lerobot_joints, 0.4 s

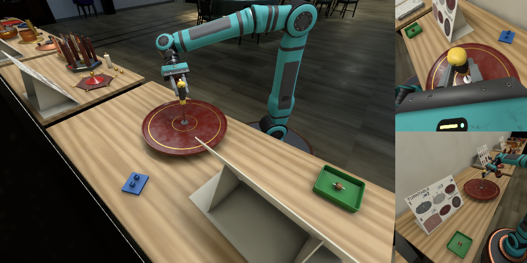R joints 38 0 104 51 97 66, 586 -191 210, 26 77 -58, 95 -32 1, 33. Base. Camera 969 384 603, -47 -58 -67, -77 64 -2
{"j1.pos": 37.9, "j2.pos": 0.2, "j3.pos": 104.3, "j4.pos": 51.0, "j5.pos": 96.6, "j6.pos": 66.4, "grip.pos": 30, "forward.pos": 0.0, "left.pos": 0.0, "turn_left.pos": 0.0}

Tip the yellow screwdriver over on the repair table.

{"j1.pos": 38.8, "j2.pos": -4.1, "j3.pos": 109.1, "j4.pos": 54.4, "j5.pos": 85.6, "j6.pos": 74.2, "grip.pos": 23, "forward.pos": -0.1, "left.pos": -0.1, "turn_left.pos": 0.0}
